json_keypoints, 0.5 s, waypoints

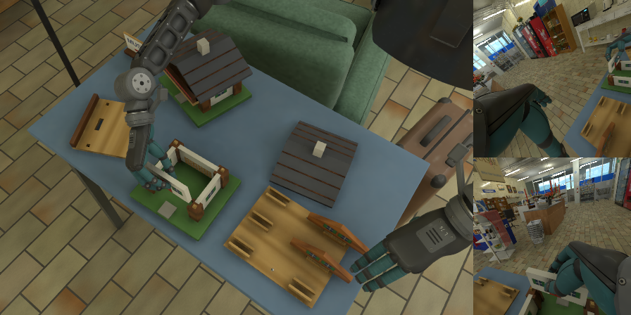R 629 -350 138, -4 69 -72, 100 6 0, 9, tips 15 34 125, 21 58 126, 4 58 125, -13 57 122. L 577 103 307, 3 -8 -100, -90 44 -6, 96, tips 15 12 123, 21 -106 124, 4 -106 125, -13 -107 122. Base. Camera 878 12 960, -41 -28 -87, -58 82 1
{"right": {"points": [634.2, -433.0, 224.9, 615.1, -351.2, 138.1, 643.6, -349.4, 138.1], "thumb": [15.0, 34.3, 125.3], "index": [20.9, 58.0, 125.7], "middle": [3.6, 57.8, 125.3], "ring": [-13.0, 56.7, 122.3]}, "left": {"points": [574.0, 112.9, 426.9, 525.2, 128.6, 303.9, 629.3, 77.7, 310.9], "thumb": [15.0, 12.0, 123.1], "index": [21.1, -105.6, 124.2], "middle": [4.0, -106.2, 125.3], "ring": [-12.6, -106.9, 121.5]}, "base": [0.0, 0.0, 0.000]}

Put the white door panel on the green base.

{"right": {"points": [635.5, -431.3, 216.5, 617.6, -350.8, 128.7, 637.5, -348.9, 128.6], "thumb": [14.4, 40.4, 123.7], "index": [20.5, 54.2, 124.2], "middle": [3.7, 56.1, 124.5], "ring": [-12.6, 55.1, 121.3]}, "left": {"points": [574.2, 112.9, 426.9, 525.3, 128.6, 304.0, 629.3, 77.7, 310.8]}, "base": [-0.6, 0.0, 0.000]}
